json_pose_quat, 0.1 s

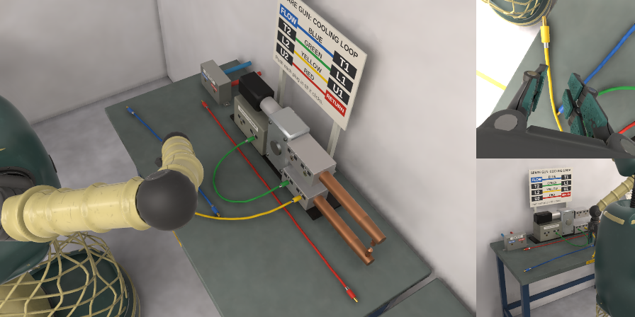R 530 -210 89, 0 -1 -100, 95 32 -1, 36. Camera 228 -1034 1321, 34 54 -78, 85 -52 1
{"arm": {"position": [0.530, -0.210, 0.089], "rotation": [0.000, 0.584, 0.812, -0.004], "gripper": 0.036}}

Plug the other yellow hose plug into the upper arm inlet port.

{"arm": {"position": [0.497, -0.185, 0.082], "rotation": [-0.003, 0.483, 0.876, -0.004]}}
